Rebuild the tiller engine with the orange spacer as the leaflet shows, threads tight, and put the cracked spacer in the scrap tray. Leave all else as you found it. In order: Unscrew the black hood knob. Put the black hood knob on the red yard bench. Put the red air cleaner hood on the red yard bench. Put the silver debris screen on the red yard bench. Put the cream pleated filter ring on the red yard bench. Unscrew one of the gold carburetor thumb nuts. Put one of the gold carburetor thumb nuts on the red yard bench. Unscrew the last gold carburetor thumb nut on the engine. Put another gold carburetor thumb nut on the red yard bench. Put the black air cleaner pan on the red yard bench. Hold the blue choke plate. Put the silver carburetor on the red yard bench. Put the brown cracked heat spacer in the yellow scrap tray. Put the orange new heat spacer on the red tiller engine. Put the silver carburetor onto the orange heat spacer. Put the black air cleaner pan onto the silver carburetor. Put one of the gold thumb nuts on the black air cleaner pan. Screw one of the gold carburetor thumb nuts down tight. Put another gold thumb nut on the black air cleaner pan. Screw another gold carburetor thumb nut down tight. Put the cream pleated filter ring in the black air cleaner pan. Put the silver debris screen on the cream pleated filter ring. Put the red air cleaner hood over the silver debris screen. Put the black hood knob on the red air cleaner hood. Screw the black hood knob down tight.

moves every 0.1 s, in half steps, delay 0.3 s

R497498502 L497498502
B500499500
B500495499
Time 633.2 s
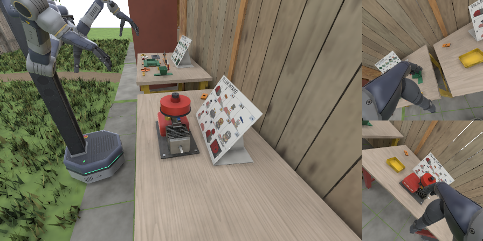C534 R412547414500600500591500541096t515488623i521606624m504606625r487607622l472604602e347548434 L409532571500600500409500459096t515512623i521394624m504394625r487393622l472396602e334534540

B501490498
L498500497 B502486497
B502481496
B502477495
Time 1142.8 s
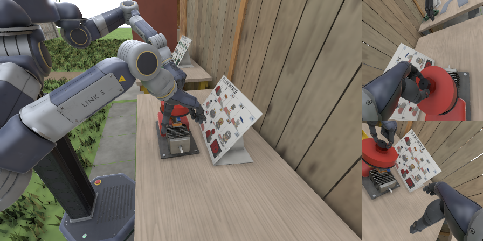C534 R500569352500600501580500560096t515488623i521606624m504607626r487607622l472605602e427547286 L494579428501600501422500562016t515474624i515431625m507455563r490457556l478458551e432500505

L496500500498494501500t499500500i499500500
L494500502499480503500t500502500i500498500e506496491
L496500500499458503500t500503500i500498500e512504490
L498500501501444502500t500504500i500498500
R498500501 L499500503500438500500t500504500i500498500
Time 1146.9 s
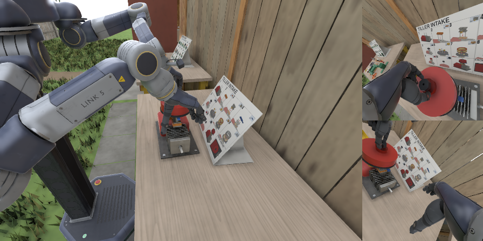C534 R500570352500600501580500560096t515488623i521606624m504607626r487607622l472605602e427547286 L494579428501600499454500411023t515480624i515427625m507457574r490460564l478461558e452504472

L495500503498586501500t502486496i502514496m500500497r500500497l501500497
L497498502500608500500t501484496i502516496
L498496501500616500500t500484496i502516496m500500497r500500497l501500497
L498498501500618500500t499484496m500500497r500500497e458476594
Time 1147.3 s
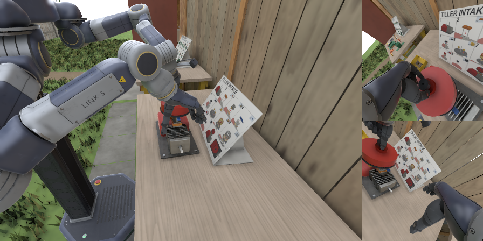C534 R500570352500600501580500560096t515488623i521606624m504607626r487607622l472605602e427547286 L494580428500600500478500402017t515476624i515430625m507457574r490459566l479461559e453504466

L496498500500618500500m500500497l501499498
L496498500500614500500m500500497r500500497l500500498e445492592
L496498500498598501500
L496498500497582499500t498485496m500500497r500499497l500500498e459502558
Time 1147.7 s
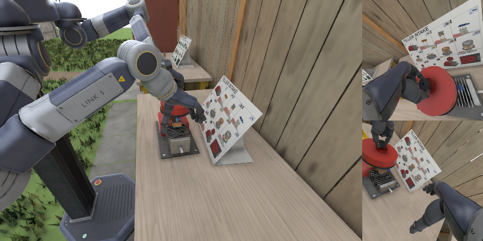C534 R500569352500600501580500560096t515488623i521606624m504607626r487607622l472605602e427547286 L494580428500600500412500452016t517475624i515432625m507457569r490460562l479461556e446498484

L496498500497574499500
L496496500498566501500
L497496502498558501500t500487497m500499498r500499498l500499499
L497496502497536499500
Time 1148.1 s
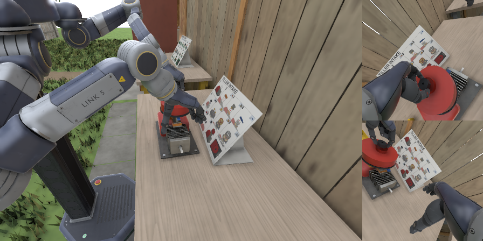C534 R500570352500600501580500560096t515488623i521606624m504607626r487607622l472605602e427547286 L494580428500600501403500525015t516474624i515431625m507457566r490460559l479461553e436497500

hold
Lt499488497i502515496m500499499r500499499l500499499
Lt499489497
Lt500492498i502511498
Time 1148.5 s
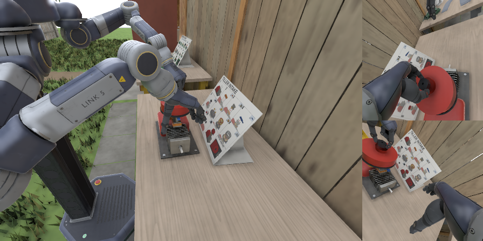C534 R500570352500600501580500560096t515488623i521606624m504607626r487607622l472605602e427547286 L494580428500600500421500561016t515474624i515431625m507456563r490458557l478460552e433501506

L497498502500496500500t500497499i501504499
L497498502500490500500t500501500i500499500m500501501r500501500l500501501
L496498500501470502500t500502500i500498500e509486485
L497498499499448503500t500503500i500498500
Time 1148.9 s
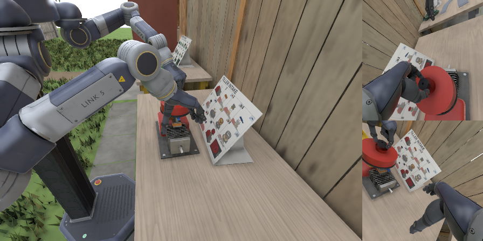C534 R500569352500600501580500560096t515488623i521606624m504607626r487607622l472605602e427547286 L494580428500600500421500562017t515474624i515430625m507455562r490457556l478459551e432502506

L498500501500438500500t500505500i500497500
L499500503499430498500t500505500i500497499m500501505r500502503l501501502
L498498501499414498500i500498500m500501507r500501506l501501505e540494444
L499498498500400500500t500503500i500499500m499501507r500501504
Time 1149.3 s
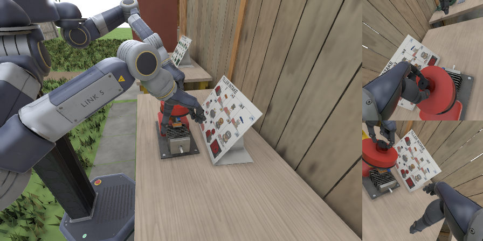C534 R500569352500600501580500560096t515488623i521606624m504607626r487607622l472605602e427547286 L494579428499600500407499538021t515476624i515426626m507456563r490458556l478460552e434499503

L500498500500390500500i500501500m499500505r500500502e556508409
L499498498500384500500m500499504r500500502l500500502
L497498499500382500500i500501500e546524401
L496502500501382502500t500496500i500504500r500500504l501500503
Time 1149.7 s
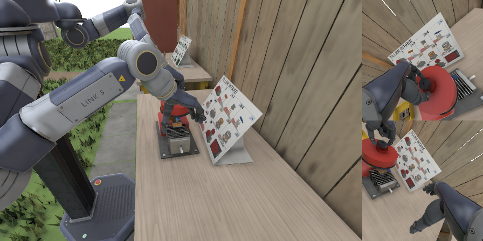C534 R500569352500600500580500560096t515488623i521606624m504607626r487607622l472605602e427547286 L494580428500600499404500471026t515481624i515424625m506457571r490460561l478461556e442498492

L496500500501382502500e530540417
L493502500501398502500t500496500i500504500e518526429
L496500500501464502500t500496500i500504500e503494467
L497500502498534501500i500504500
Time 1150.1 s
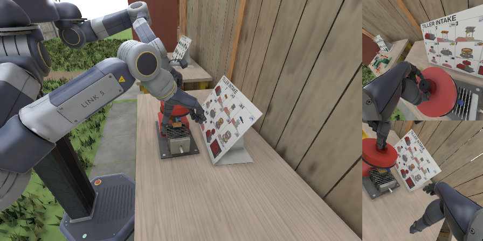C534 R500570352500600501580500560096t515488623i521606624m504607626r487607622l472605602e427547286 L494579428501600500462500407024t515480624i515427625m507456574r490460565l479461559e452503472

L495498503498582501500t500500501i500501500
L497498502500608500500t500495499i501506499m500500499l500500499
L497498502500616500500t500488497i502512497m500500497r500500497l500500497e468468580
L497498499500618500500t500483496i502516496
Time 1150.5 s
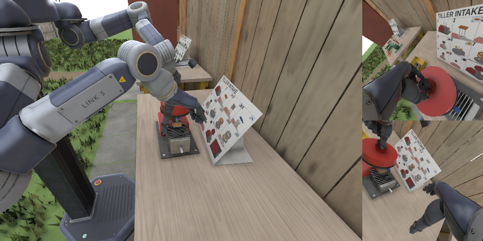C534 R500570352500600501580500560096t515488623i521606624m504607626r487607622l472605602e427547286 L494580428500600500472500404019t515477624i515430625m507456574r490460566l479461560e453503465

L497500499500618500500i502515496m500500497r500500497l501500497e450482596
L497498499497614499500t500484496i502517496m500500497r500500497l501500498e445488592
L496498500497596499500m500500497l500500498
L494498499498580501500t500485496m500500497r500500497l500500498
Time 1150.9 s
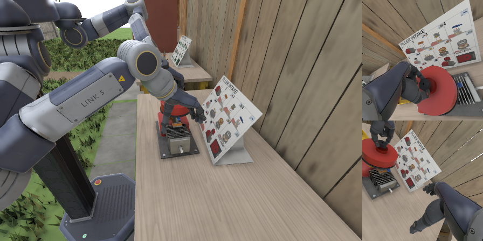C534 R500569352500600501580500560096t515488623i521606624m504607626r487607622l472605602e427547286 L494580428499600501408500461016t516475624i515431625m507456571r490460563l479461557e446497483

L494500499498574501500t499489497i502514496e469508541
L496500500498568501500t500496499i501506499m500500501r500499500l501500500
L496498500497556499500t501501500i501500500r500500502l500500501
L496498500497514499500t501503500i501499500e496530519
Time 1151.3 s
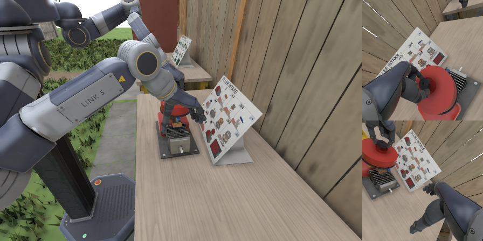C534 R500570352500600501580500560096t515488623i521606624m504607626r487607622l472605602e427547286 L494580428500600501405499530015t516473624i514430625m507456567r491460560l479461554e437496499

L497500499498466501500t500504500i500498500l500500501e511518498
L497500499499444503500t500505500i500497500
L500498500500436500500t500505501i500497500m500500503r500500502l500500502
L500498500500420500500t499503501m500500504r499500503
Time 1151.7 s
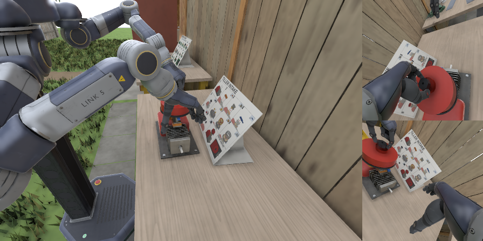C534 R500569352500600500580500560096t515488623i521606624m504607626r487607622l472605602e427547286 L494580428500600500414500552019t516476624i515427626m507456568r491460561l479461555e433500505

L498498501499404498500t499502500m499500504r499499503l500500502e548500434
L498500501500394500500r500500502l500500502
L500500500500386500500i500501500m500500502r500500502e556512402
L498500501500382500500l500500501
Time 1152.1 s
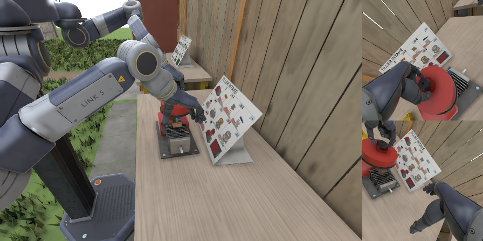C534 R500569352500600501580500560096t515488623i521606624m504607626r487607622l472605602e427547286 L494580428499600500400499499026t515481625i515424626m507456572r490460563l479461557e438500499

L497498502503382501500t500499500i500503500m500500501l500500501e543530404
L496500500501382502500t500495500i500506500
L496500500501384502500i500506500e524532418
L494502502t500496500i500505500
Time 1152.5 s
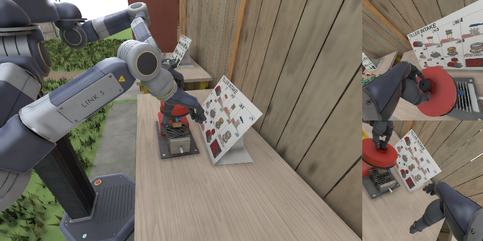C534 R500569352500600501580500560096t515488623i521606624m504607626r487607622l472605602e427547286 L494580428501600499435500424026t515481624i515425626m506456574r490460566l478461559e449503480

L496500500501508502500t500499500i500503499
L497500502498566501500t501494499i501508498m500500499r500500499l501500499e488472534
L497498502498600501500t501488497i502514496m500500497r500500497l501500497
L497498502500614500500t501484496i503517495e470464576
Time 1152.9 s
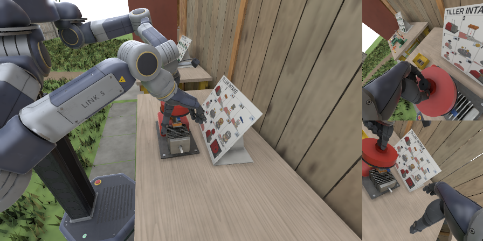C534 R500570352500600501580500560096t515488623i521606624m504607626r487607622l472605602e427547286 L494580428500600500490500401019t515477624i515430626m506457574r490460566l478461559e454509465

L498498501500616500500t500485496i502516496m500500497r500500497l501500497
L497498499500618500500t499484496i502516496m500500497r500500497e453478597
L496498500498618501500m500500497r500500497l500500498e445484595
L496498500497606499500i502517495m500500497r500500497l500500498
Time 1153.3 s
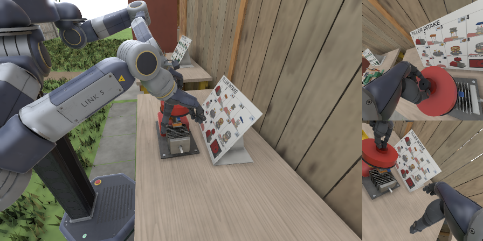C534 R500569352500600501580500560096t515488623i521606624m504607626r487607622l472605602e427547286 L494580428500600500425500434017t516476624i516432625m506456571r490460563l479461557e450502477

L496498500499588498500e455504567
L494498502498580501500m500500497r500499497l500499498
L494498502498572501500e472508537
L496498500497564499500t501487497m500500497l500499498
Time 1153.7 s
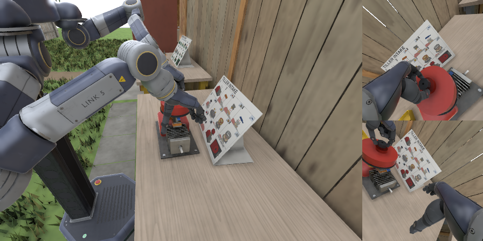C534 R500570352500600501580500560096t515488623i521606624m504607626r487607622l472605602e427548286 L494580428500600501401500511016t515475624i515431625m506456568r490460560l479460554e439499497

L497496502497544499500
L497496502497518499500m500499498r500499499l500499499
hold
hold
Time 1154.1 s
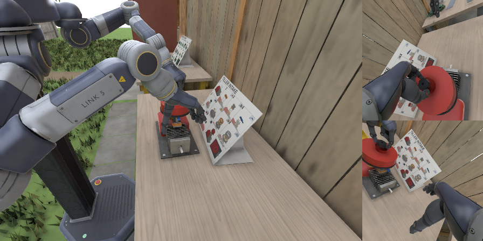C534 R500570352500600501580500560096t515488623i521606624m504607626r487607622l472605602e427547286 L494580428500600501419500558016t515475624i514430625m506456564r490460557l478459552e433501505

L496498500500496500500t500491498i502513497r500499500
L496498500499490503500t500497499i501504499r499500500
L496498500499468503500t500501500i500499500r500501500e509488487
L497498502501446502500t501502500i500498500
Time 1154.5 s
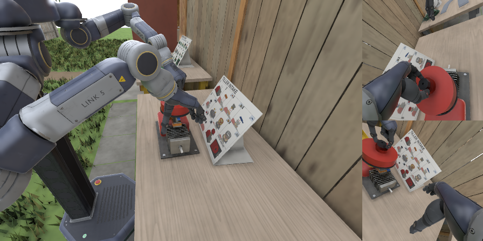C534 R500570352500600501580500560096t515488623i521606624m504607626r487607622l472605602e427547286 L494580428501600500421501561017t515475624i514430625m506455563r490459556l478458551e432503507

L497498502500438500500t501504500i500498500
L498498501499428498500t500505500i500498500
L501500502500410500500i500498500e545496440
L500500500500398500500
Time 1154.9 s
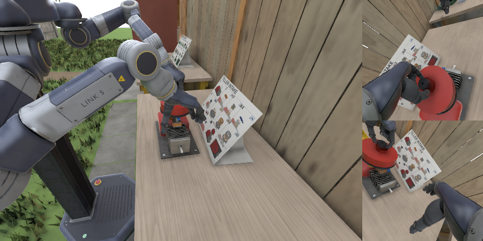C534 R500569352500600501580500560096t515488623i521606624m504607626r487607622l472605602e427547286 L494580428499600500407499537020t515476624i514427625m506455563r490459556l478458551e434500504

L500498500500390500500m500501501r500500501l500501501e555506408
L498498501500384500500t500501501m500501505r500501502l500502504
L497498499502380499500m500500506r500500505l500501503e546526401
L496500500501380502500t500496500i500505500m500500510r499500509l501501507
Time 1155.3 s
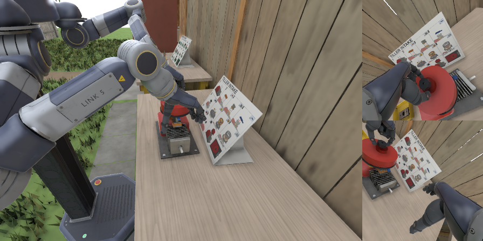C534 R500569352500600500580500560096t515488623i521606624m504607626r487607622l472605602e427547286 L494580428500600499405500470025t515480624i514425625m506455563r491459556l478459551e443499492

L496500500501382502500t500495500m500500507e529536415
L494502502501404502500t500495500i500505500r500500504e516512428
L496500500501472502500t500499500i500502500
L498498501500540500500t501494499i501506499m500500499r500500499l500500499
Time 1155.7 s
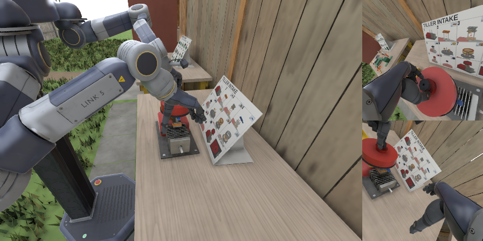C534 R500569352500600501580500560096t515488623i521606624m504607626r487607622l472605602e427547286 L494579428501600500464500407022t515479624i514427625m506457572r490460564l479461557e452505472

L498500504498586501500t502489497i502512497m500500497r500500497l500500497
L497498502498608501500l501500497
L497498502500616500500t500488497i502511497m500500497r500500497e466468584
L498498501500618500500t499487497i502513497m500500497r500500497l501499498
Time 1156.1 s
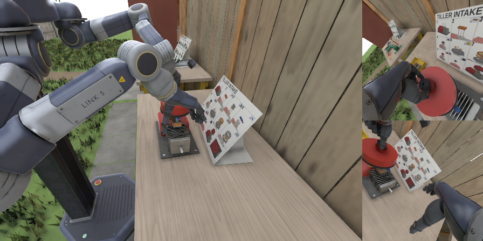C534 R500570352500600501580500560096t515488623i521606624m504607626r487607622l472605602e427547286 L494580428500600500470500405018t515476624i515431625m506457573r490460566l479461559e453505466

L496498500500618500500t499486496i502514496m500500497r500500497l500500498e448480597
L496498500499614498500t498486496m500500497r500500497l500500498
L496498500497598499500t499485496i502516496m500500497r500500497l500500498e451498575
L496496500498584501500m500500497l500499498
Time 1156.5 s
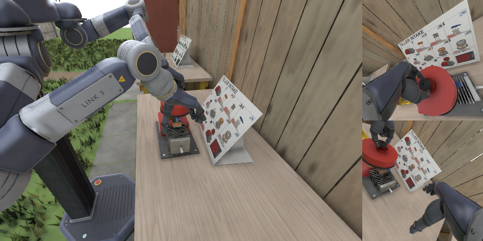C534 R500569352500600501580500560096t515488623i521606624m504607626r487607622l472605602e427548286 L494580428499600501407500462016t517475624i516432625m507456569r490460562l479460555e446499484

L496498500500576500500t499490498i501512497l500500499
L496498500497568499500t500498499i501504499m500500501r500500501l500500501
L496496500497552499500t500501500i501500500m500500502
L496498500498504501500t501503500i501499500
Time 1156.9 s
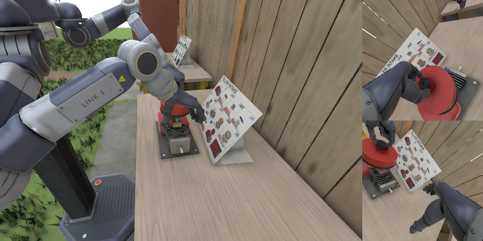C534 R500570352500600501580500560096t515488623i521606624m504607626r487607622l472605602e427547286 L494580428499600501405499532015t516474624i515430625m507456565r490460558l479460553e436497500

L496498500498460501500t500504500i500498500
L497498499500442500500
L500500500500434500500
L501500502499420498500e537498450
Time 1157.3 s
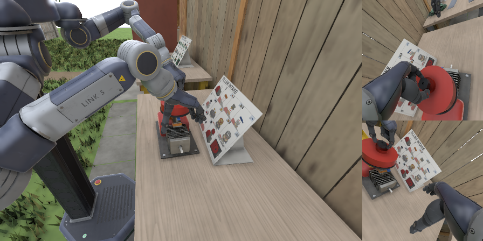C534 R500569352500600500580500560096t515488623i521606624m504607626r487607622l472605602e427547286 L494580428499600500413499549019t516476624i516427625m507456567r490460560l479460554e433500505

L499500503499408498500
L498498501500396500500t500501501m500500502r500500501l500500501e553506416
L497498499500386500500t500502501i500499500m500500504r500500503l500500502
L497498499502382499500t499502500m500500505r500499503e549522399
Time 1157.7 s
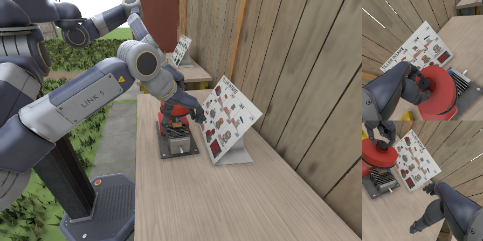C534 R500570352500600501580500560096t515488623i521606624m504607626r487607622l472605602e427548286 L494580428500600500400500496022t516478623i515427625m507456567r490460560l479460554e439498497

L497500499501382502500t499498500i500502500m500500505r500500505l501501505
L497500499501382502500t499495500i500504500e532538413
L494502502501386502500t500496500i500504500e522534424
L496500500500442500500t501500500i500502500e507502455
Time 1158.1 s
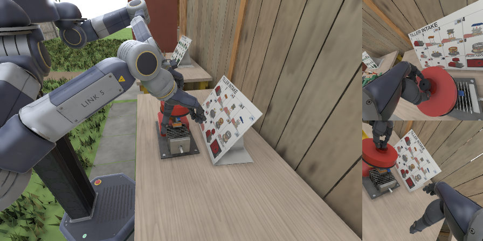C534 R500569352500600501580500560096t515488623i521606624m504607626r487607622l472605602e427547286 L494579428501600500437500422024t515480624i515426625m507457572r490460563l478460556e449501478

L497500502500514500500t502494499i501505499r500499499l500500499
L497498502498570501500t501488498i501511498m500500497r500500497l500500498
L497498502498602501500t501483496i502515496l500500497
L497498502500616500500t500484496i502515496m500500497r500500497e470466579
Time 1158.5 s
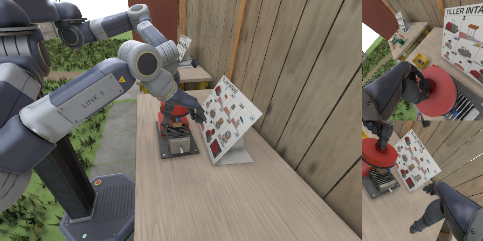C534 R500570352500600501580500560096t515488623i521606624m504607626r487607622l472605602e427547286 L494580428501600500489501401020t515478624i515429625m507457574r490460566l479461560e454505464

L498498501500618500500t500483496i502516496m500500497r500500497l501499497
L498498501500618500500m500500497r500500497e454480594
L496498500500616500500m500500497r500500497l501499498e446486594
L496498500498604501500m500500497r499500497l500500498
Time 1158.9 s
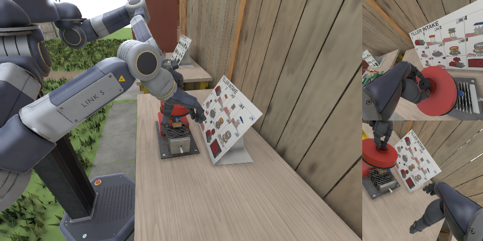C534 R500569352500600501580500560096t515488623i521606624m504607626r487607622l472605602e427547286 L494580428500600500423500436017t516476624i516431625m507457570r491460562l479461557e449499476

L496498500498586501500e457502563
L496498500498576501500i502518495m500500497r500499498l500500498
L496498500497570499500
L496498500497564499500t500486496i503517495m500499498l500499499
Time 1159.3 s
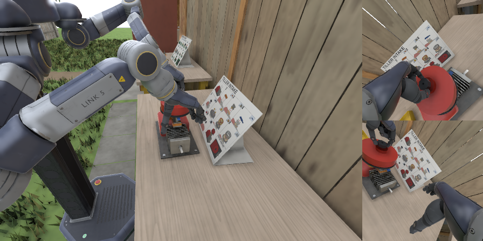C534 R500570352500600501580500560096t515488623i521606624m504607626r487607622l472605602e427548286 L494580428499600501401499512016t516475624i515430625m507456566r490460559l479460553e439496495

L497498502497544499500i503517496r499499499l500499499e489524524
L497498502497518499500
hold
Li503519495m500499499r500498499l500499499
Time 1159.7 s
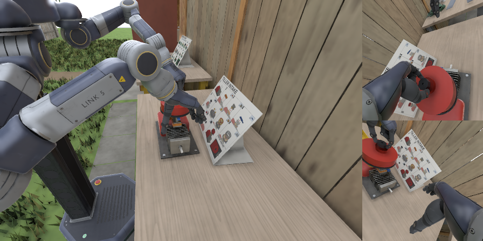C534 R500570352500600501580500560096t515488623i521606624m504607626r487607622l472605602e427548286 L494580428500600501419500558017t515474624i515430625m507456564r491459557l479459552e433499504

Lt501487497i502517496r500499499
Lt501494499i501508499
L496498500499496503500t501500500i500499500m500501501r500501501l500501501
L496498500501478502500t500501500i500498500r500501501e507500493
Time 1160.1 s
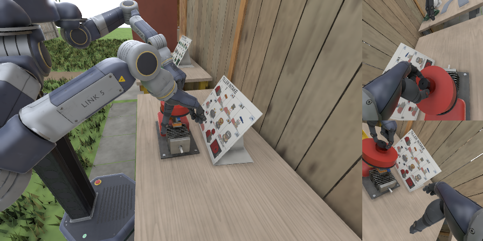C534 R500570352500600501580500560096t515488623i521606624m504607626r487607622l472605602e427548286 L494580428501600500421501562017t514474624i515430625m507455563r490458556l478458551e432500505

L497500502501456502500t500503500i500498500e512510492
L498500501500444500500t500505500i500497500
L500498500499438498500t500506500i500497500m500501503r500501502l501500501
L500498500500422500500m500500506l500500503
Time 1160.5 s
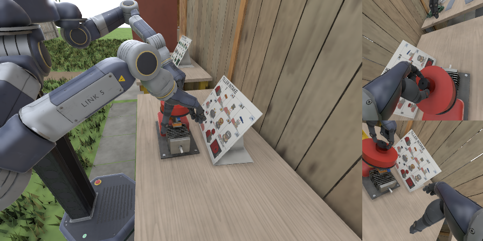C534 R500569352500600501580500560096t515488623i521606624m504607626r487607622l472605602e427547286 L494580428500600501415499552019t515475624i515427626m507456563r490459557l478459551e433500505

L500498500500406500500i500500499m500500506r500501506l500501503e549500435
L499500498500396500500m500500506r500500504l501503504e556504414
L499500498500388500500i500501500m500500505r500500503l501502503e556510402
L497500499500382500500r500500502l501501503
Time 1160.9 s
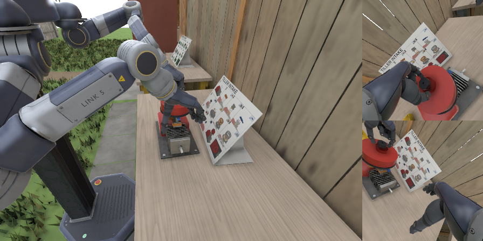C534 R500569352500600500580500560096t515488623i521606624m504607626r487607622l472605602e427547286 L494580428499600500400499501026t514481624i515424626m507456568r490460559l478459554e438501499

L497500502500380500500r500500504l500499503e543530404
L495500503501382502500t500496500i500505500
L494500502501382502500e524530418
L494502499501428502500t500496500i500505500
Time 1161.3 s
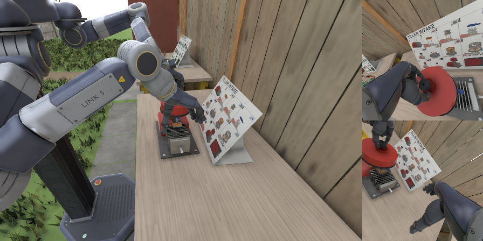C534 R500570352500600501580500560096t515488623i521606624m504607626r487607622l472605602e427547286 L494580428501600499434500425026t514481624i515425625m507456574r490460564l479462558e449503480

L497500499501502502500t501500500i500504500
L497498502498562501500t501496500i501505499r500500499e490476533
L497498502498598501500t501490498i501511497m500500497r500500497l501500498
L497498502500612500500t501486497i502514496e472464575
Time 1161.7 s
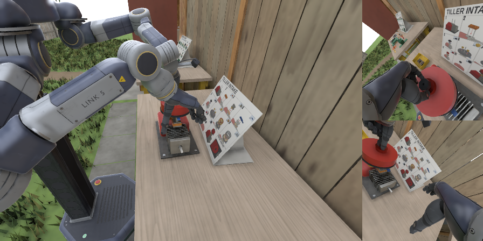C534 R500570352500600501580500560096t515488623i521606624m504607626r487607622l472605602e427547286 L494580428500600500491500400020t514478624i515429626m507456574r490460566l478461559e454509465

L497498502500616500500t500486496i502515496m500500497r500500497l501500497
L496498500500618500500m500500497r500500497e453478597
L496498500498618501500t499485496i502516496m500500497r500500497l500500498e444484598
L496498500497608499500m500500497r500500497l500500498e445492585
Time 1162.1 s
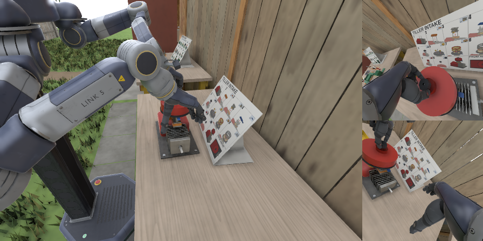C534 R500569352500600501580500560096t515488623i521606624m504607626r487607622l472605602e427547286 L494580428500600500426500432016t516475624i515432625m507456571r490460564l479461558e450502476

L496498500499590498500t499486497m500500497r500500497l500499498
L494498502500580500500
L496498500498572501500t500493499i502509498r500500499e470510538
L497498502496564500500t500501500i500501500m500500502r500500501l500501501
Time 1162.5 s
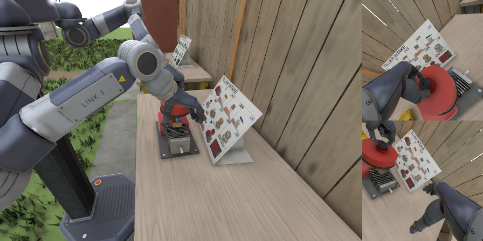C534 R500569352500600501580500560096t515488623i521606624m504607626r487607622l472605602e427547286 L494580428500600501400500509016t516474624i515431625m507456567r490460560l479460555e440498496

Lt500502500i500499500m500500502
L496500500498484501500t500503500i500499500r500500501e505500497
L497500499500448500500t500504500i500498500
L498500501500436500500
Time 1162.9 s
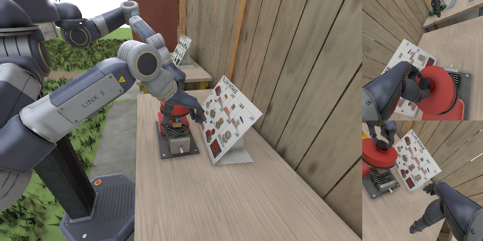C534 R500570352500600501580500560096t515488623i521606624m504607626r487607622l472605602e427548286 L494580428500600500417500556017t516475624i514429625m507456567r490460559l479460554e433501505

L500500500500426500500e532494458
L500498500500412500500i500500499
L498498501500400500500e551502424
L498498501500390500500t500502500m500500503r500500502l500500502
